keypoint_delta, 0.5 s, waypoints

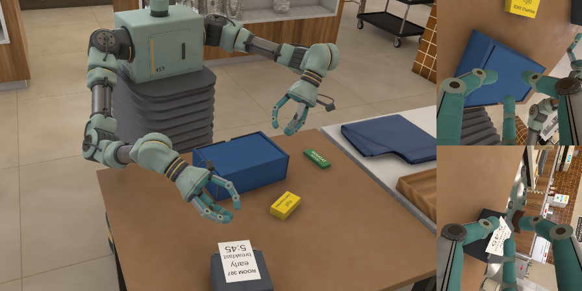R 57 694 744, 80 40 -45, 9 -82 -56, 30, tips 0 -23 147, 20 11 147, -20 11 146. L 228 645 1064, -43 80 -42, 12 -41 -91, 37, tips 0 26 146, 23 -13 147, -23 -13 146. Base. Camera 815, 2 56 83, 100 -4 0

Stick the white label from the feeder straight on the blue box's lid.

R503514486500497497499504503t500500500i500500500m500500500 L501500501498505512501494488t500491500i492505500m507504501 B500500500
